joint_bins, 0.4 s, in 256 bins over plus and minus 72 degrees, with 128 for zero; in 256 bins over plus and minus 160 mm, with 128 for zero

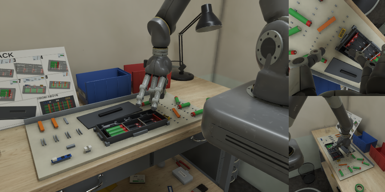R joints 31 31 28 121 -31 39 -115, 503 -44 89, -2 4 -100, -45 89 4, 70, tips 0 -47 176, 30 124 157, 0 46 178, -30 124 157. Torso joints 835. Base. Camera -79 515 436, 71 -59 -39, -64 -77 1

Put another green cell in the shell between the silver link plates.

147 139 130 114 118 136 84 117 128 128 128 128 128 128 128 128 128 128 129 127 128 128 128 128
